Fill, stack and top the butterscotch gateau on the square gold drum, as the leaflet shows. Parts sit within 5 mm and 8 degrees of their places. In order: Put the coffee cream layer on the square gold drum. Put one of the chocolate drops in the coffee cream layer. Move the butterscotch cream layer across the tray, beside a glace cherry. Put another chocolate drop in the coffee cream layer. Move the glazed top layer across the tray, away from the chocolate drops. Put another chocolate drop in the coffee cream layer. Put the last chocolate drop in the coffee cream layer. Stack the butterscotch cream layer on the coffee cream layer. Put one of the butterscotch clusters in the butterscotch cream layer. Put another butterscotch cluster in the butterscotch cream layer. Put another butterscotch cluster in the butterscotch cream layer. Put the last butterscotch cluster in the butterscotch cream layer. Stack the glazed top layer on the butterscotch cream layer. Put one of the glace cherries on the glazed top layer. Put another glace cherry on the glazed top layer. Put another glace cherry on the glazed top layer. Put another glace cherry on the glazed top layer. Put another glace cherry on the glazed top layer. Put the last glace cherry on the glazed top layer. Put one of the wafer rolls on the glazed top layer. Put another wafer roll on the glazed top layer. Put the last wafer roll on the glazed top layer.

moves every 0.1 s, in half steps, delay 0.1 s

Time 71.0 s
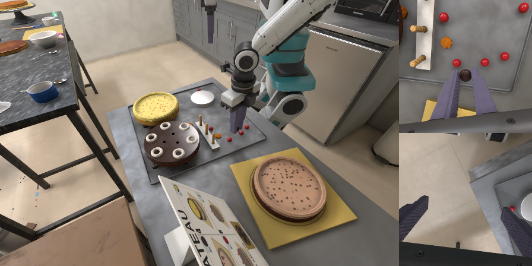C546 R513583501500600500492500400128e524529574 L534619367499600502576499565020e587495365

L567494386496506499500
L565494386498504500500
L563496386500504498500
L559498385498506498500
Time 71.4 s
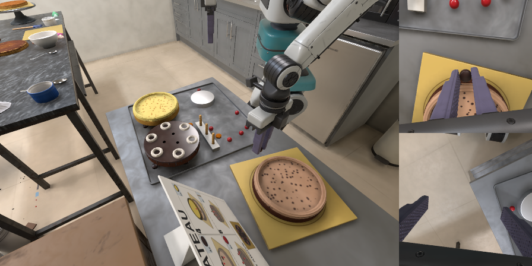C546 R513583501500600500492500400128e524529574 L549618342499600501578500562020e598498365

L557498387498506500500
L554496393498504500500
L549496402498504500500
L537498427
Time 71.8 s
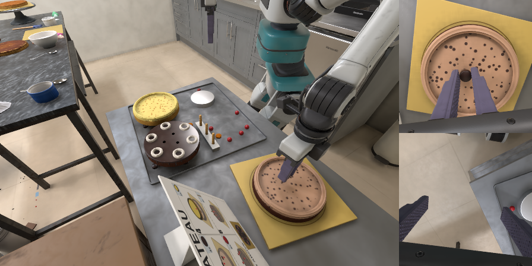C546 R513583501500600500492500400128e524529574 L561617318500600502580499560020e602506361

L522500457498502498500
L511498479
hold
L500500500
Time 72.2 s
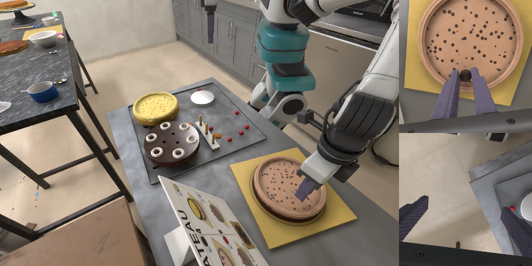C546 R513583501500600500492500400128e524529574 L565617309500600501581499558020e602508360

hold
hold
hold
L500510500500500502500
L500520500
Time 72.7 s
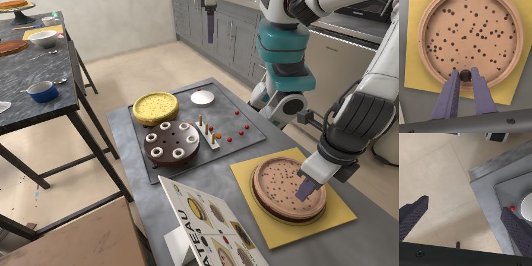C546 R513583501500600500492500400128e524529574 L566617309500600501581500558020e602509360

L498526500
L498526500500502500500
L498522500
L500516500498500500514
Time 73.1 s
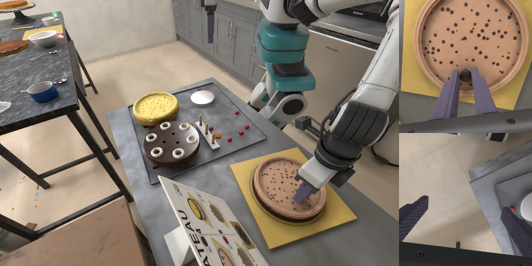C546 R513583501500600500492500400128e524529574 L565623309500600501582500558020e601512359

hold
L500502500
hold
hold
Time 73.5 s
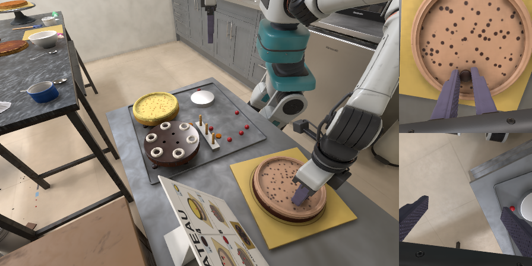C546 R513583501500600500492500400128e524529574 L565624309500600500582500558026e600512359

hold
hold
hold
L500484500
L495470505500502500508
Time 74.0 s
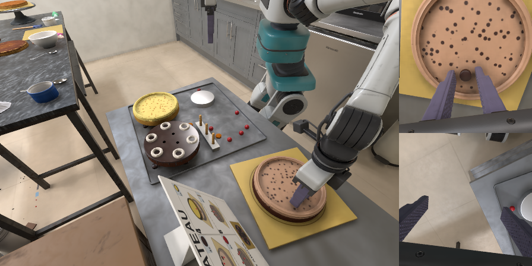C546 R513583501500600500492500400128e524529574 L565623309500600500582500558034e601511359

L474464529500508500500
L446466555502518500500
L427478574502524500500
L417490583500526500500
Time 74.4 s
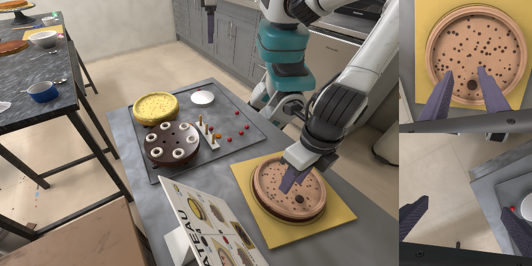C546 R513583501500600500492500400128e524529574 L554616320500600500588500547042e600505361

L415492587500528500500
L412492588502528500500
L412494588502528500500
L413494586500530500500
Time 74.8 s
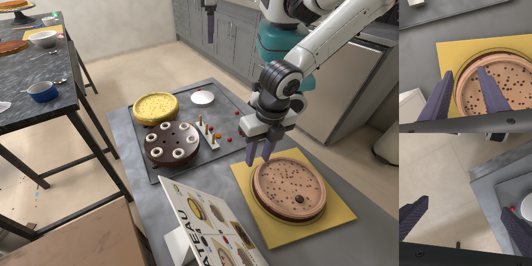C546 R513583501500600500492500400128e524529574 L533614342500600500597500524042e593505361

L415492587500528500500
L415492587502528500500
L413494586502528502500
L413494586502528502500e457596476
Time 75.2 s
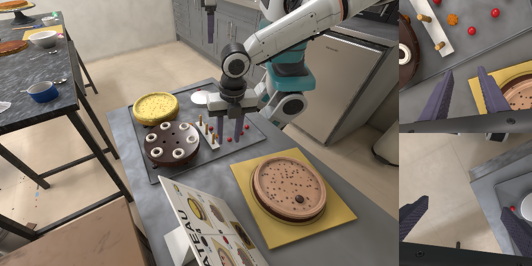C546 R513583501500600500492500400128e524529574 L516613359501600500600499505042e584514357

L425494574502524500500e456620480
L439494560500520500500e461648488
L446496553500518502500e454664510
L433494561502520502500e426650534
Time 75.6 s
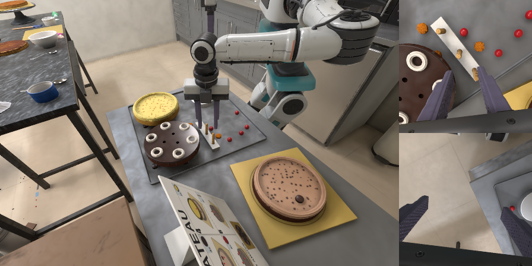C546 R513583501500600500492500400128e524529574 L502611374500600501599500489042e574546355

L420494575500524500500e402610550
L413490586498528502500e391554555
L412490590500530502500e398510552
L417492585500528502500e406490551
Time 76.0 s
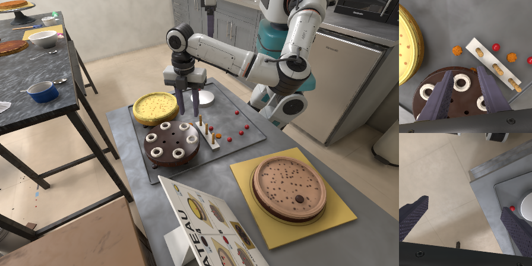C546 R513583501500600500492500400128e524529574 L483610392501600501595499469042e551561367

L422494578500526502500e415490554
L439496560500520502500e437488543
L462498539500512502500e462488527
L481500519502506502500
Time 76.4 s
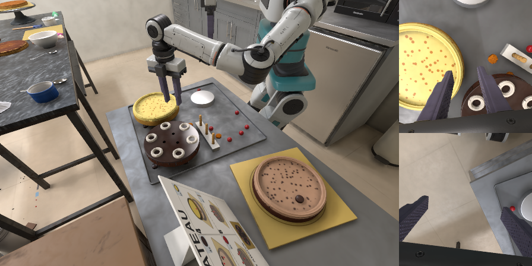C546 R513583502500600500492500400128e524529574 L470608406501600500589499455042e537558377

hold
L498500500
L500500500500500500500
hold
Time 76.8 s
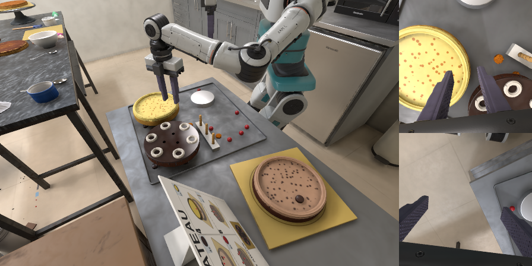C546 R513583501500600500492500400128e524529574 L469608407501600501589500454042e536558377

L500500500
hold
L500502500
L500512498
L500524498
L500534498
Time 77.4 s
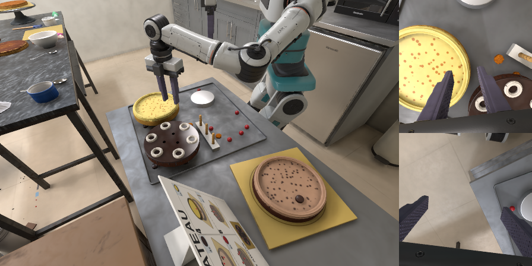C546 R513583501500600500492500400128e524529574 L469610406501600501589500454042e536559377

L500538498
L500534498
L498528498
L500522500
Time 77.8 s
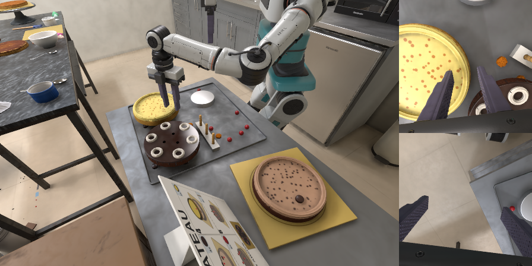C546 R513583501500600500492500400128e524529574 L469618406501600500589500454042e537561377

L500516500
L500508500
hold
L500500500500500502460
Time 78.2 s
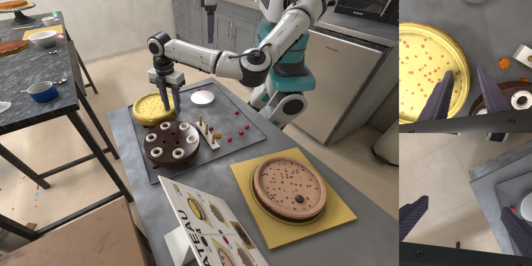C546 R513583501500600500492500400128e524529574 L469621406501600500589500454042e538562378

L500500500500500502460
L500500500500500500460
L500500500500500500468
hold
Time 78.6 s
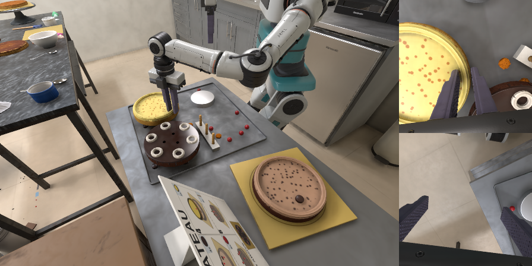C546 R513583501500600500492500400128e524529574 L469621406500600500589500454010e538562377

hold
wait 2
L500486500
L500472502
L497462504502502500500
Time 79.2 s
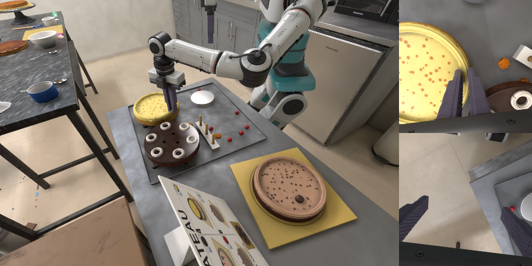C546 R513583501500600500492500400128e524529574 L469619406501600500589499454010e537561377

L498460502
L498474500
hold
hold
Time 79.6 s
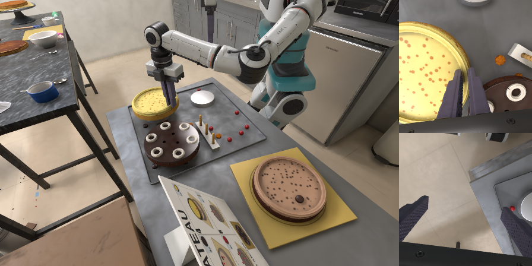C546 R513583501500600500492500400128e524529574 L469613406501600500588499453010e536560378

L513498506501502504500
L531498512501504504500
L556498520502508502500
L576500531502512500500
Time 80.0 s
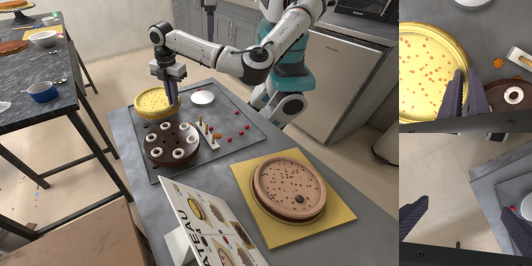C546 R513583501500600500492500400128e524529574 L474614408500600500587500451010e541560374

L588502535502514502500
L592502537502516502500
L594502538502516500500
L594502536502514498500
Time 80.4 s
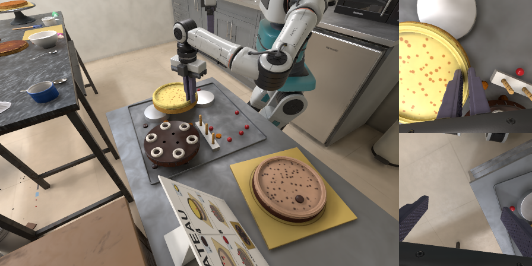C546 R513583501500600500492500400128e524529574 L494614415499600500581501441010e551559366

L590502535502514500500
L584502534502514500500
L563500525502510500500
L538500516504506501500
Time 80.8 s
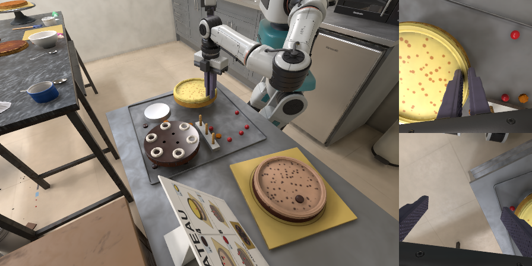C546 R513583501500600500492500400128e524529574 L513615423499600500574501433010e558557362

L517500509
L504498503502500500500
hold
hold
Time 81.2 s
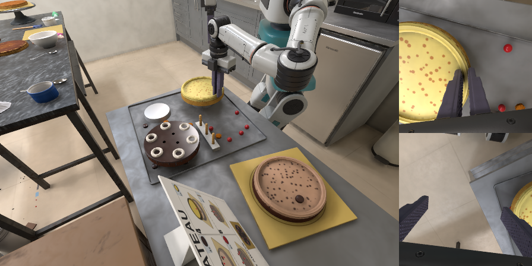C546 R513583501500600500492500400128e524529574 L516615424500600501573501432010e559556362

hold
hold
hold
L500496502
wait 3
L498506502
L498514502
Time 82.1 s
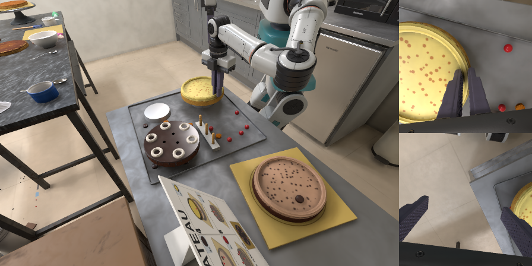C546 R513583501500600500492500400128e524529574 L516617424500600501573501432010e558557362

L500516502
L500516502
L500514500
L500510500
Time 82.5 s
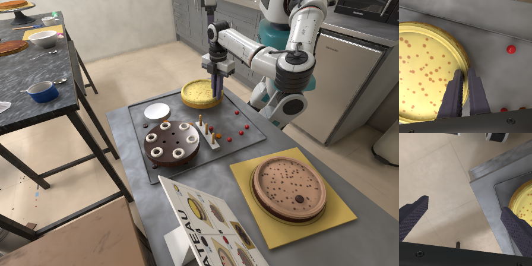C546 R513583501500600500492500400128e524529574 L516620424500600501573501432010e559558362

hold
L500500500500500500500
hold
hold
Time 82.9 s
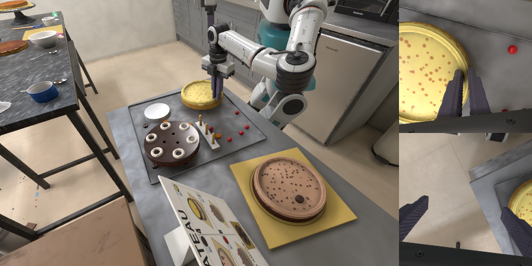C546 R513583501500600500492500400128e524529574 L516621424499600501573501432010e559558362

L500502500498500498528
hold
hold
hold
hold
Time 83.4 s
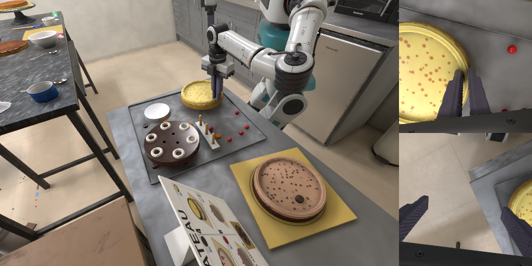C546 R513583501500600500492500400128e524529574 L516621424500600500573500432023e559558362

hold
hold
hold
L500484500
L494466499
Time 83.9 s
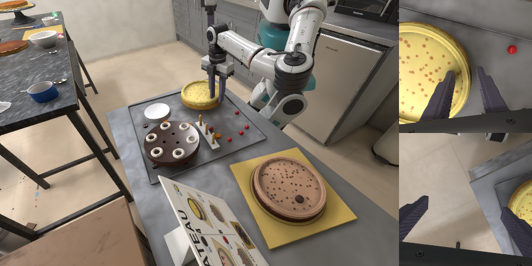C546 R513583501500600500492500400128e524529574 L516621424500600500573500432038e558558363

L467454487500500502500
L437454477498500502500
L408476468496502501500
L386504461495502503500
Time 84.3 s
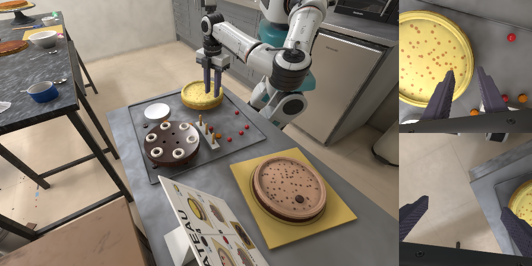C546 R513583501500600500492500400128e524529574 L506611421499600500573500432038e552558365

L381516459495502505500
L381518457
L379518456495500505500
L377518456495500507500
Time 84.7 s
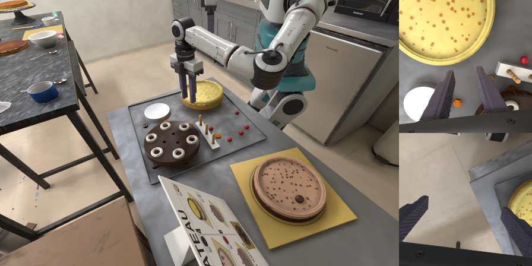C546 R513583501500600500492500400128e524529574 L480614412498600497572500431038e541561374

L377516458495502507500
L381516459495502507500
L393514460495502507500
L404514464493502507500
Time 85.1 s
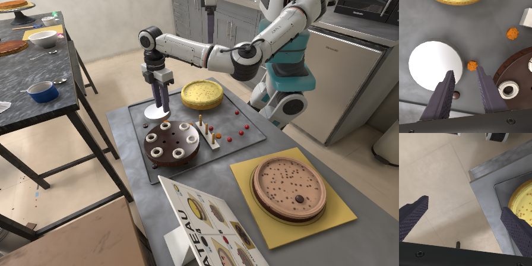C546 R513583501500600500492500400128e524529574 L453618403495600495572500430038e527558388

L421510472
L444508480495500505500
L467504487
hold
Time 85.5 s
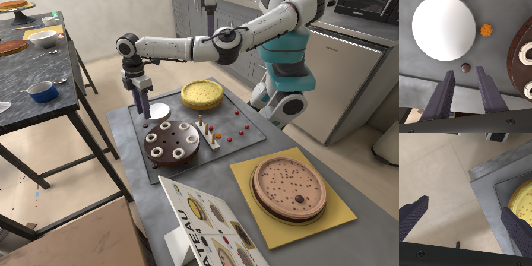C546 R513583502500600500492500400128e524529574 L439620398493600493571500430038e518553401

hold
L498502498
hold
L500504500
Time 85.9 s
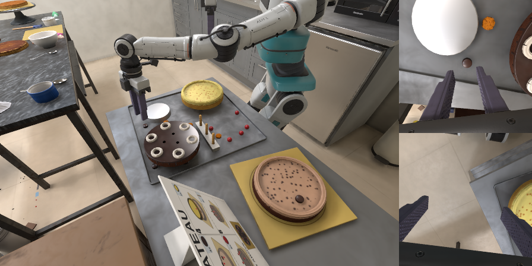C546 R513583501500600500492500400128e524529574 L438620397492599492571500430038e518553401

L502512498
L503522496
L503532496
L502538498
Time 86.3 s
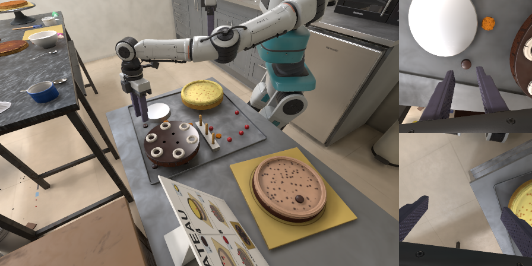C546 R513583501500600500492500400128e524529574 L438624397492599492571500430038e519555401

L500536498
L500530498
L500522498
L500518500
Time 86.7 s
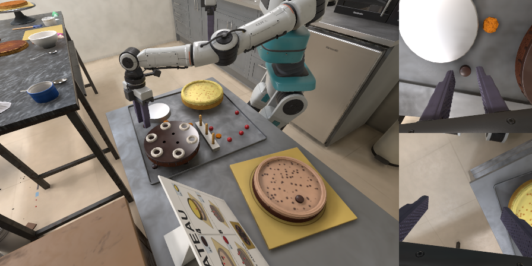C546 R513583501500600500492500400128e524529574 L439631396492599492571500430038e519557402

L500510500
hold
hold
L500500500500500502480
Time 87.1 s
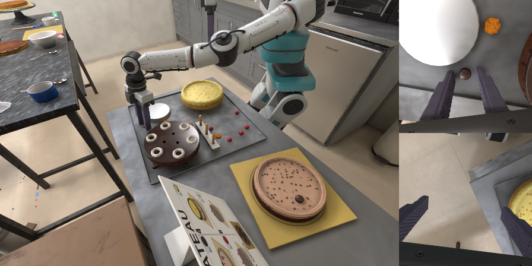C546 R513583501500600500492500400128e524529574 L439632396492599492571500430038e519558403

hold
L500500498500500500500
hold
hold
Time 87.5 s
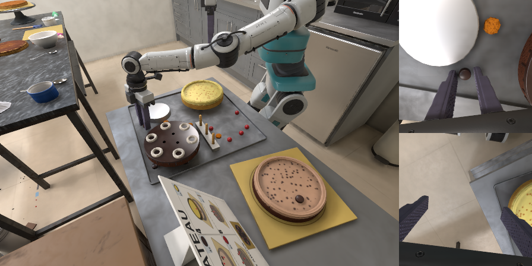C546 R513583501500600500492500400128e524529574 L439633396491599492571500430020e519558402

hold
L500500500500500500496
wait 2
L500488500
L500472500
L500452500
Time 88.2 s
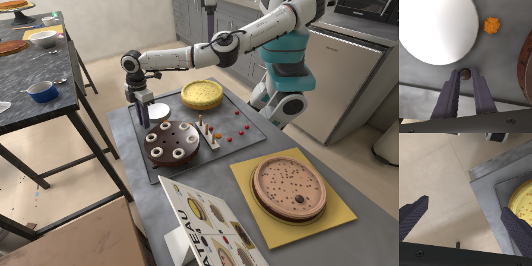C546 R513583501500600500492500400128e524529574 L438629396491599492571501430020e520557401

L502436500
L500428500
L500432500
L500448502
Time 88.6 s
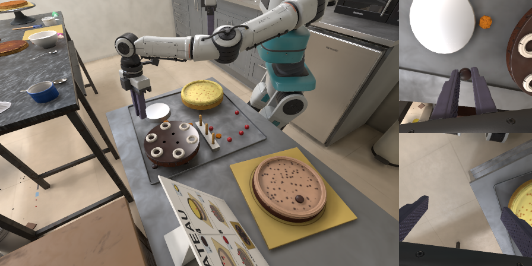C546 R513583501500600500492500400128e524529574 L438615396491599492571501430020e520551398

L500466500
L500484500
hold
L500500500
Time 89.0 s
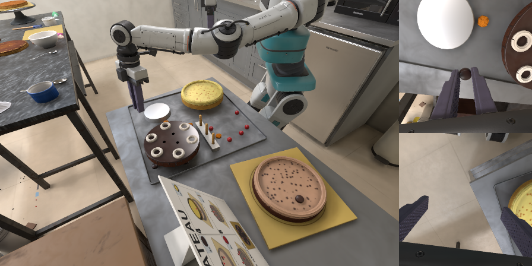C546 R513583501500600500492500400128e524529574 L439610396491599492571500430020e519549397

hold
L502500498
L516500490500498500500
L532502476500496500500e526522459
L557504456500492500500
L584506439502488498500
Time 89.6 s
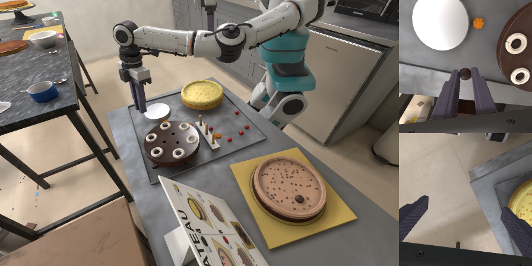C546 R513583502500600500492500400128e524529574 L446610391491599491574500432020e526553388

L599506429502488498500
L606506426502486498500
L609508429502486498500
L611508431503486496500
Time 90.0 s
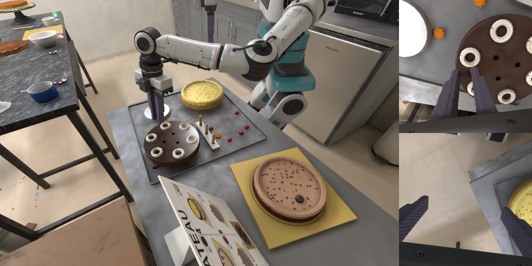C546 R513583501500600500492500400128e524529574 L465611377491599491579501439020e547554367

L613506431501486496500
L613506433500484498500
L614506438502484498500
L616506440502486498500
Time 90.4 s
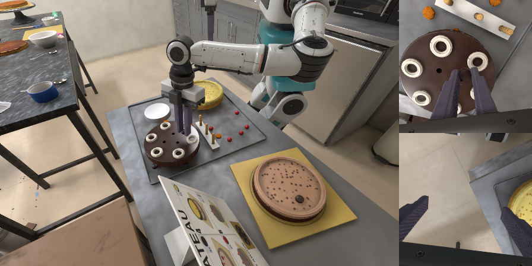C546 R513583501500600500492500400128e524529574 L490613362493599489586500449020e572542355

L617506442502486498500
L617506444502486498500
L619506446500486498500
L619506448500484498500e577422523
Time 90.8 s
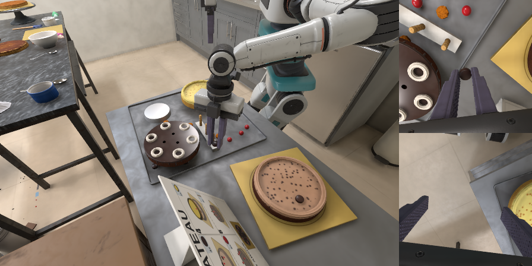C546 R513583501500600500492500400128e524529574 L520615347495599489591500459020e593519356

L620506453500484500500e577440527
L620506455500486500500e570450530
L615506458500486498500
L606504463500488498500
